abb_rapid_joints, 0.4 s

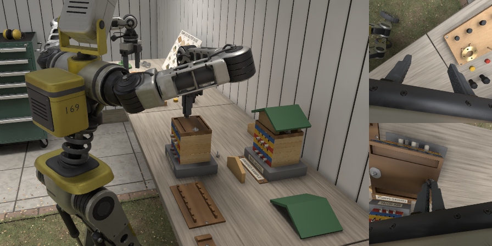R joints 117 50 -109 127 -74 82 80, 335 -169 186, 0 0 -100, 11 99 0, 6. L joints 116 54 -108 91 -75 93 -41, 470 304 232, 0 0 -100, 97 25 0, 74. Torso joints 437. Base. Camera -539 -956 666, 67 62 -41, 68 -73 1
T_ROB_R: MoveAbsJ [117.5,49.8,-108.6,127.5,-74.5,81.8,80.0], vmax, fine, tool0;
T_ROB_R: g_MoveTo 6.4;
T_ROB_L: MoveAbsJ [115.9,54.2,-107.7,90.9,-75.2,93.4,-40.9], vmax, fine, tool0;
T_ROB_L: g_MoveTo 73.8;
Set_torso [437.0];
Set_base [0.0,0.0,0.0];

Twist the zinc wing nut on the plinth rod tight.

T_ROB_R: MoveAbsJ [118.2,49.6,-109.4,127.5,-74.3,81.4,97.7], vmax, fine, tool0;
T_ROB_R: g_MoveTo 5.7;
Set_base [-0.2,-0.1,0.0];
